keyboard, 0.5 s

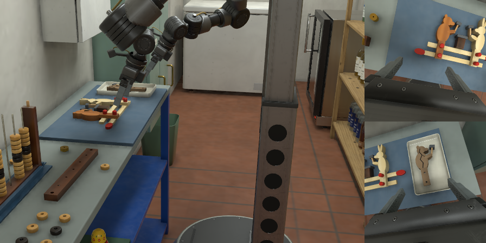R -130 488 1907, -53 85 8, 14 0 99, 110. L -198 488 1535, -37 93 5, 14 0 99, 110. Base. Camera 606, 0 35 94, 100 -1 0

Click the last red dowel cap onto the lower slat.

esc
